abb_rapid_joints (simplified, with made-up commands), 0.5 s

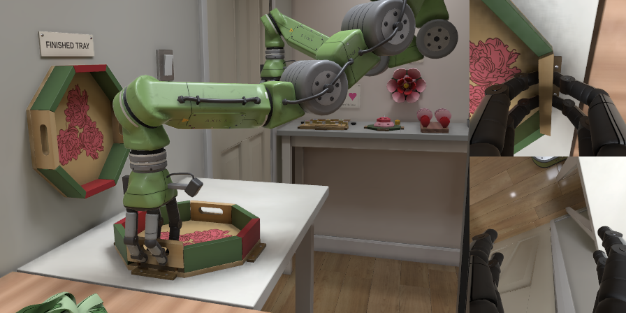R joints 4 -21 84 55 109 160 36, 474 -222 203, 0 0 -100, 34 94 0, 126, tips 18 -74 147, 18 74 147, -18 74 147, -18 -74 147. L joints 42 30 12 52 142 117 9, 471 550 34, 0 -2 -100, 0 100 -2, 7, tips 18 9 145, 18 -13 146, -18 -13 145, -18 10 145. Torso joints 763. Base. Camera 77 1211 351, 34 -92 -20, -94 -35 -2
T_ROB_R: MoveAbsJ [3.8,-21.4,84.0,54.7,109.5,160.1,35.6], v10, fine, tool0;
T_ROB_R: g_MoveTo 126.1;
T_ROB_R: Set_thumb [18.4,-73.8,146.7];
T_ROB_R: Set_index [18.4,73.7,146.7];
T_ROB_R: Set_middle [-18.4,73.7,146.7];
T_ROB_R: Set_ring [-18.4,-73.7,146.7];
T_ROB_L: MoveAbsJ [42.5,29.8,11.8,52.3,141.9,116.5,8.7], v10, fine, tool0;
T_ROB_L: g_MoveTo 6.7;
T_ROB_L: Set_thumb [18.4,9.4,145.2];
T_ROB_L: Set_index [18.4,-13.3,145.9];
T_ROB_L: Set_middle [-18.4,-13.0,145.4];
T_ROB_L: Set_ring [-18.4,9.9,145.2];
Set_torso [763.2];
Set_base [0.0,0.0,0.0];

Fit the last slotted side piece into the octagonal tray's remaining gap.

T_ROB_R: MoveAbsJ [3.5,-20.6,83.6,54.1,109.4,160.1,35.8], v10, fine, tool0;
T_ROB_L: MoveAbsJ [42.5,32.4,8.3,49.1,145.0,110.6,11.8], v30, fine, tool0;
T_ROB_L: g_MoveTo 0.0;
T_ROB_L: Set_thumb [18.4,-22.4,124.1];
T_ROB_L: Set_index [18.4,32.2,111.6];
T_ROB_L: Set_middle [-18.4,31.3,112.1];
T_ROB_L: Set_ring [-18.4,-33.4,111.9];
Set_base [-0.1,0.0,0.0];
